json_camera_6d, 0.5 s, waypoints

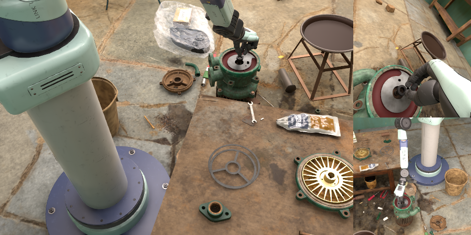R 250 -252 1280, 8 62 78, 75 -56 36, 3, tips 15 38 125, 23 55 126, 6 56 125, -10 40 66, -21 39 59. Camera 1187, -6 -64 -77
{"arm": {"position": [0.250, -0.252, 1.280], "rotation": [-0.656, -0.558, 0.508, 0.750, -0.556, 0.357], "gripper": 0.003, "thumb": [0.015, 0.038, 0.125], "index": [0.023, 0.055, 0.126], "middle": [0.006, 0.056, 0.125], "ring": [-0.010, 0.040, 0.066], "little": [-0.021, 0.039, 0.059]}}

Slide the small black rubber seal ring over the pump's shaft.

{"arm": {"position": [0.248, -0.251, 1.282], "rotation": [-0.530, -0.627, 0.571, 0.842, -0.467, 0.269], "gripper": 0.029, "thumb": [0.015, 0.024, 0.125], "index": [0.023, 0.069, 0.126], "middle": [0.006, 0.070, 0.125], "ring": [-0.010, 0.040, 0.066], "little": [-0.021, 0.039, 0.059]}}
